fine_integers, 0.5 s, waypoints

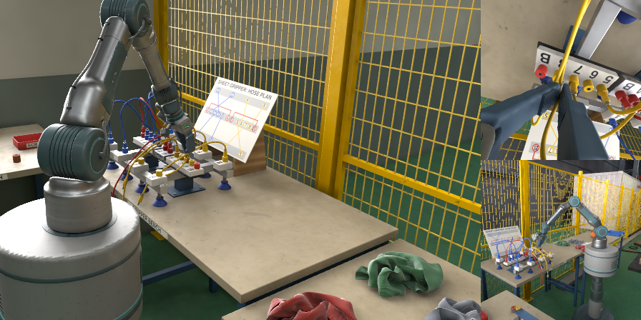R 494 464 1022, 39 12 -91, -22 97 3, 3. Base. Camera -117 -1101 1599, 44 83 -34, 89 -45 4
49408,46393,102186,-2950,27080,1065,342,0,0,0

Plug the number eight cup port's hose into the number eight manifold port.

49416,46391,102188,-2954,27088,1056,35,8,2,-1
